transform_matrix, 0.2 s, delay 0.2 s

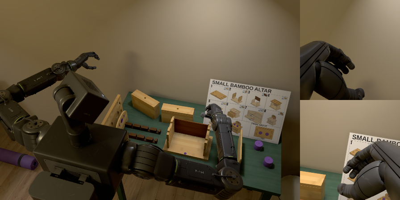R 581 -342 266, 32 53 -78, 95 -21 25, 18, tips 13 24 104, 18 55 106, 3 55 106, -11 55 102, -23 57 91. L 633 256 431, 55 -52 -65, -68 18 -71, 35, tips 12 -16 104, 18 -64 105, 3 -65 105, -11 -66 102, -23 -67 92. Base. Camera -416 -428 1342, 66 25 -70, 30 -95 -6
right matrix: 0.026 0.946 0.323 0.581 0.820 -0.205 0.534 -0.342 0.571 0.251 -0.781 0.266; gripper: 0.018; thumb: 0.013 0.024 0.104; index: 0.018 0.055 0.106; middle: 0.003 0.055 0.106; ring: -0.011 0.055 0.102; little: -0.023 0.057 0.091
left matrix: -0.491 -0.676 0.549 0.633 -0.832 0.179 -0.524 0.256 0.256 -0.715 -0.651 0.431; gripper: 0.035; thumb: 0.012 -0.016 0.104; index: 0.018 -0.064 0.105; middle: 0.003 -0.065 0.105; ring: -0.011 -0.066 0.102; little: -0.023 -0.067 0.092
base: 0.000 0.000 0.000

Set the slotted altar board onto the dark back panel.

right matrix: 0.026 0.946 0.323 0.582 0.820 -0.205 0.534 -0.341 0.571 0.252 -0.781 0.266; little: -0.023 0.056 0.091
left matrix: -0.723 -0.464 0.512 0.603 -0.679 0.611 -0.406 0.230 -0.124 -0.642 -0.757 0.318; gripper: 0.038; thumb: 0.012 -0.014 0.105; middle: 0.003 -0.064 0.104; ring: -0.011 -0.065 0.102
